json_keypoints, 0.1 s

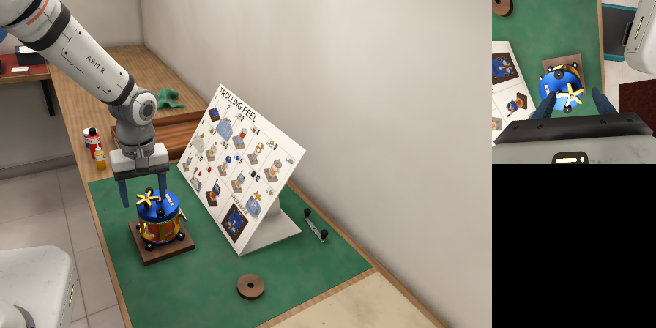R 319 264 945, 0 0 -100, -98 -20 0, 70. Base. Camera 365 -365 1450, 23 80 -55, 97 -23 7
{"arm": {"points": [318.5, 264.2, 1064.8, 362.7, 273.3, 944.9, 274.6, 255.3, 944.8]}, "base": [0.0, 0.0, 0.000]}

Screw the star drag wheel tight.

{"arm": {"points": [319.8, 262.3, 1064.7, 353.6, 292.3, 944.8, 286.2, 232.8, 944.6]}}
